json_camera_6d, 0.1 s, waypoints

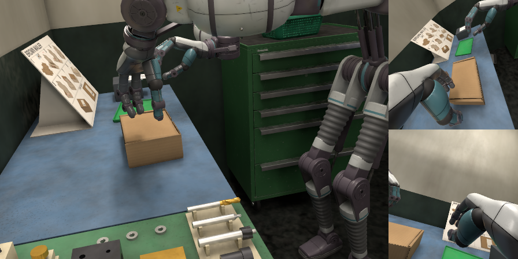R -100 -185 1108, -61 78 -13, -74 -62 -26, 14, tips 22 42 151, 30 75 153, 6 79 154. L -109 -45 797, 16 94 31, 64 14 -76, 69, tips 21 -13 153, 29 -102 154, 6 -102 154. Base. Camera 1243, -9 -92 -38
{"right": {"position": [-0.100, -0.185, 1.108], "rotation": [0.282, 0.067, -0.957, -0.740, -0.619, -0.262], "gripper": 0.014, "thumb": [0.022, 0.042, 0.151], "index": [0.030, 0.075, 0.153], "middle": [0.006, 0.079, 0.154]}, "left": {"position": [-0.109, -0.045, 0.797], "rotation": [0.755, -0.314, 0.575, 0.636, 0.143, -0.758], "gripper": 0.069, "thumb": [0.021, -0.013, 0.153], "index": [0.029, -0.102, 0.154], "middle": [0.006, -0.102, 0.154]}, "base": [0.000, 0.000, 0.000]}

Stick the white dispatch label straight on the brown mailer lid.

{"right": {"position": [-0.103, -0.195, 1.141], "rotation": [0.286, 0.052, -0.957, -0.753, -0.606, -0.257], "gripper": 0.024, "thumb": [0.021, 0.035, 0.153], "index": [0.030, 0.080, 0.154], "middle": [0.006, 0.080, 0.154]}, "left": {"position": [-0.107, -0.046, 0.795], "rotation": [0.752, -0.309, 0.582, 0.641, 0.137, -0.755], "gripper": 0.069, "thumb": [0.022, -0.013, 0.153], "index": [0.029, -0.103, 0.154], "middle": [0.006, -0.103, 0.154]}, "base": [0.000, 0.000, 0.000]}
